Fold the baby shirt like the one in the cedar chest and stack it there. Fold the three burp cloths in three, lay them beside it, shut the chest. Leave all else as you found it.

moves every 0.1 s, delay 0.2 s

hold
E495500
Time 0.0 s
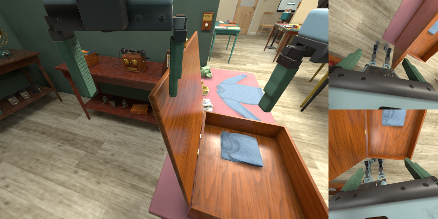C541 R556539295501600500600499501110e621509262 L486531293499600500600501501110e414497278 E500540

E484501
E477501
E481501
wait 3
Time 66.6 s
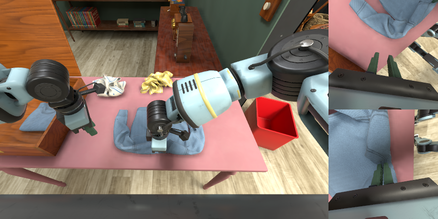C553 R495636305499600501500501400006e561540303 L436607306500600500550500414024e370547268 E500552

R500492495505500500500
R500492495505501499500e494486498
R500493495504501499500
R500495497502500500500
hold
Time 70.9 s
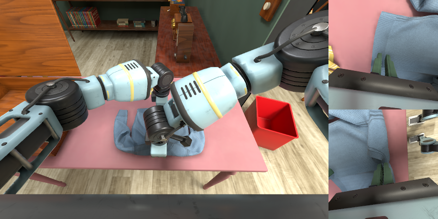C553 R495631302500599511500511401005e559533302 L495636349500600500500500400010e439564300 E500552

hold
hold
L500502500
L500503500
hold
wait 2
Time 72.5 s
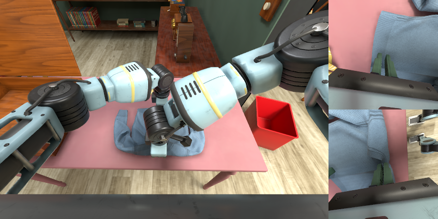C553 R495631302500599511500511401005e559534303 L495637349500600500501500400010e439565300 E500552

hold
R500500501500500500496
hold
hold
R500500500501500500509
R500500498
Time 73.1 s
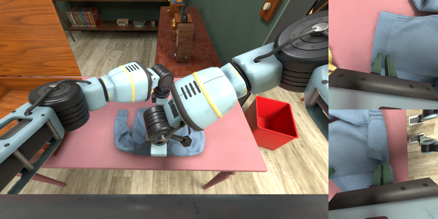C553 R495631302500599511500511401004e559534303 L495637349500600500501500400010e439565300 E500552

R500499496502500500500
R500498496503500500500
R500498495503500500509
R500499494503500500500
R500499494503500500500
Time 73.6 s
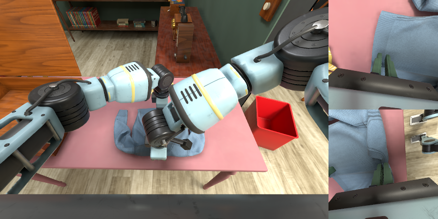C553 R495631300499599514500514401006e558533302 L495637349500600500501500400010e439565300 E500552

R500498494503500500500
R500498494503500500500
R500498493503500500500
R500498494503500500500
R501499494503500499509
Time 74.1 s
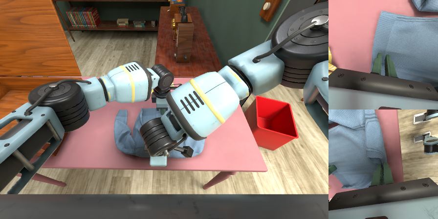C553 R495630297499598521500521402006e556531302 L495637349500600500501500400010e439565300 E500552

R501499495
R500499497501499500500
R499499499500499501509
R500500499
hold
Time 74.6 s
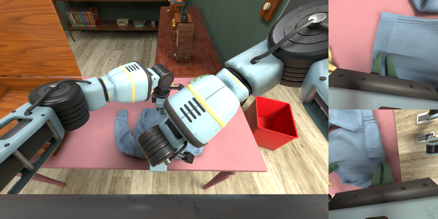C553 R495629295500597525500525403006e554530302 L495637349500600500501500400010e439565300 E500552

hold
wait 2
R500501498501500500509e496498499
R500502496502500500500e491498498
R499502495502500500509e493499499
R500503494502500500500
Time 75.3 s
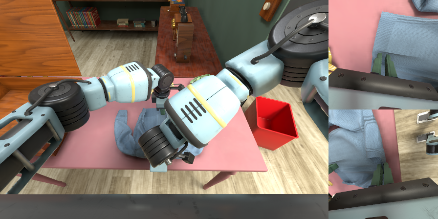C553 R495629295499597526500526403006e554530302 L495637349500600500501500400010e439565300 E500552

R501503494503500500500
R500503494503500500500
R499503493502500500500
R500503495503500499497
R501503496503500500500
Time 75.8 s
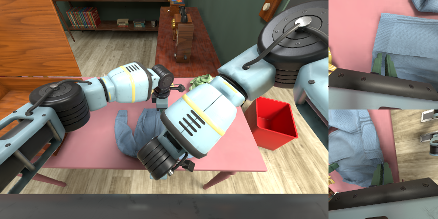C553 R495631292499595532500532405005e549531301 L495637350500600500501500400010e439565300 E500552

R501503496503500500500
R500502496503500500500
R500502497503500500500
R500501499502500500509
R500501499
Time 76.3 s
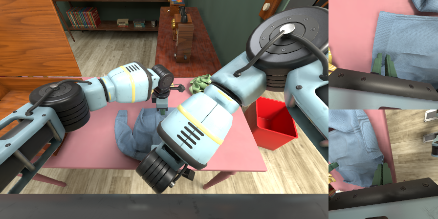C553 R495632289499593537500537407003e546532301 L495637350500600500501500400010e439565300 E500552

R500500500500500500509
hold
R500500501499500500509
hold
hold
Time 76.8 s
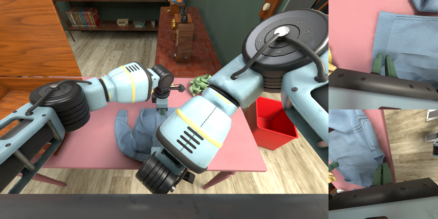C553 R495632289499592538500538408004e545533301 L495638350500600500501500400010e439565300 E500552

hold
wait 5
R500500497502500500500
R500499494503500500500
R500499492503500500509
R501499492503500500500e496508500
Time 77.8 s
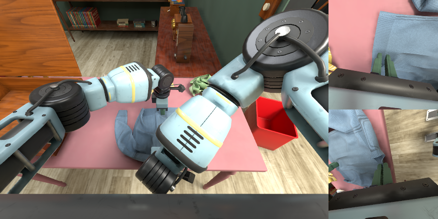C553 R495632288499592539500539408004e545533301 L495638350500600500501500400010e439565300 E500552

R501500491503500499509e497513501
R500500491503500500509e497513501
R499499490503500500509e495512500
R500500490503499500509e494512499
R500501490502500500509e496513500
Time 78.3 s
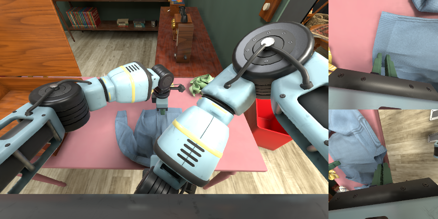C553 R495632283499589545500545411004e542538301 L495637349500600500501500400010e439565300 E500552

R500503490502500500509e497516500
R500504490501500500509e497518499
R500505489501500500509e496516499
R500505489501500500509e496517499
R500505491501499500509e498515499
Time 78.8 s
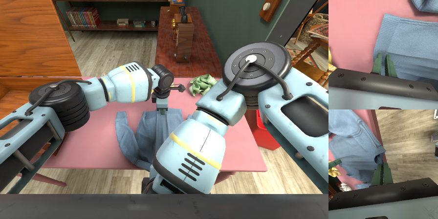C553 R495632279499587549500549413005e540545300 L495637349500600500501500400010e439565300 E500552

R500503496501500500497e499510499
hold
hold
hold
hold
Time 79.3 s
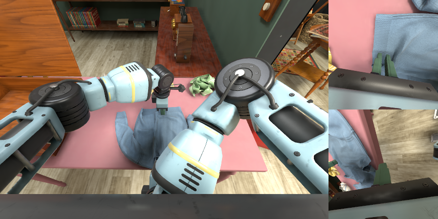C553 R495634275499586551500551414000e539551300 L495637349500600500501500400010e439565300 E500552

hold
L500500501
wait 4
R504491505496500500536 L500489500500500500526
R509482509492500500500 L500478500
R512479511490499500500 L500473500
